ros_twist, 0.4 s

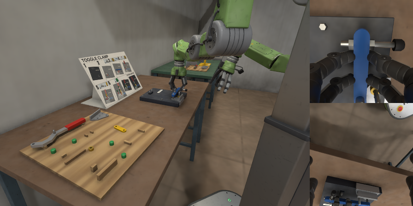R 371 -98 111, 15 31 -94, -91 42 0, 126, tips 18 -74 147, 18 74 147, -18 74 147, -18 -74 147. L 530 74 62, 0 0 -100, -75 -67 0, 14, tips 18 14 146, 18 -15 146, -18 -15 146, -18 14 146. Base. Camera -330 617 391, 84 -38 -39, -40 -91 1

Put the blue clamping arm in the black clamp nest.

right_twist: {linear: {x: 0.000, y: 0.000, z: 0.000}, angular: {x: 0.00, y: 0.00, z: 0.00}}
right_gripper: {position: 0.126}
right_thumb: {thumb_x: 0.000, thumb_y: 0.000, thumb_z: 0.000}
right_index: {index_x: 0.000, index_y: 0.000, index_z: 0.000}
right_middle: {middle_x: 0.000, middle_y: 0.000, middle_z: 0.000}
right_ring: {ring_x: 0.000, ring_y: 0.000, ring_z: 0.000}
left_twist: {linear: {x: 0.000, y: 0.001, z: -0.019}, angular: {x: 0.00, y: 0.00, z: 0.00}}
left_gripper: {position: 0.000}
left_thumb: {thumb_x: 0.000, thumb_y: 0.000, thumb_z: 0.000}
left_index: {index_x: 0.000, index_y: 0.000, index_z: 0.000}
left_middle: {middle_x: 0.000, middle_y: 0.000, middle_z: 0.000}
left_ring: {ring_x: 0.000, ring_y: 0.000, ring_z: 0.000}
cmd_vel: {linear: {x: 0.000, y: 0.000}, angular: {z: 0.000}}
